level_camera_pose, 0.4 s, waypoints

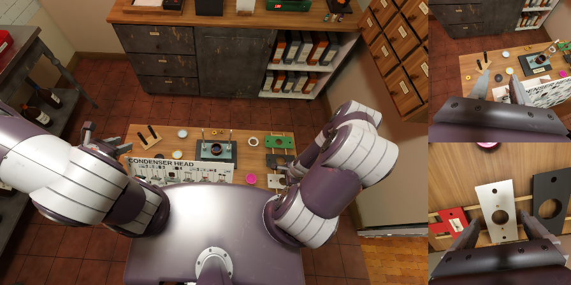R 338 888 248, 0 100 -1, 6 1 100, 89. L -333 615 309, 30 72 63, 90 1 -44, 44. Base. Head 3 63. Camera 932, 0 89 45, 100 0 0
R585722312500600499506501600089 L417654327530572563590501456044 B500500500 E500500

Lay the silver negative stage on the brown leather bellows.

R585727312500600500505500600089
